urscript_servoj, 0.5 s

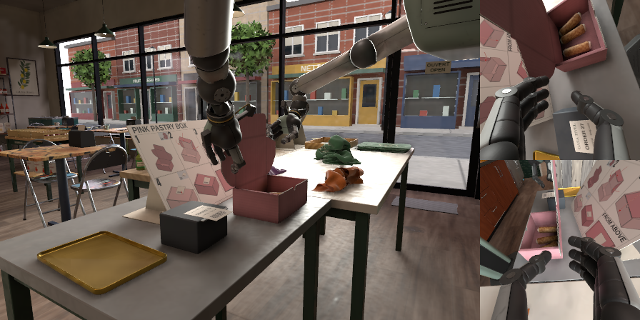R joints 72 17 -101 27 -69 66 89, 611 -103 990, -20 85 -50, 97 22 -1, 27, tips 0 -23 145, 23 22 146, 0 22 146, -23 22 146. L joints 80 80 -117 117 -19 -3 106, 474 273 978, 41 -50 -77, -87 3 -48, 35, tips 0 27 145, 23 -26 146, 0 -25 146, -23 -26 146. Torso joints 887. Base. Camera -103 805 1115, 70 -70 -17, -71 -71 -1
servoj([1.2546, 0.2952, -1.7598, 0.4630, -1.1978, 1.1586, 1.5507]) # right
rq_move(201) # right
set_thumb([0.000, -0.023, 0.145]) # right
set_index([0.023, 0.022, 0.146]) # right
set_middle([0.000, 0.022, 0.146]) # right
set_ring([-0.023, 0.022, 0.146]) # right
servoj([1.3897, 1.3879, -2.0399, 2.0480, -0.3292, -0.0501, 1.8578]) # left
rq_move(185) # left
set_thumb([0.000, 0.027, 0.145]) # left
set_index([0.023, -0.026, 0.146]) # left
set_middle([0.000, -0.025, 0.146]) # left
set_ring([-0.023, -0.026, 0.146]) # left
set_torso([0.887])
set_base([0.000, 0.000, 0.0000])

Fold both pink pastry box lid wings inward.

servoj([1.2532, 0.2928, -1.7689, 0.4594, -1.1875, 1.1664, 1.5564]) # right
rq_move(200) # right
servoj([1.3867, 1.2945, -2.0304, 1.6988, -0.2969, 0.5356, 2.2045]) # left
rq_move(184) # left
set_thumb([0.000, 0.028, 0.144]) # left
set_ring([-0.023, -0.025, 0.146]) # left
set_torso([0.888])
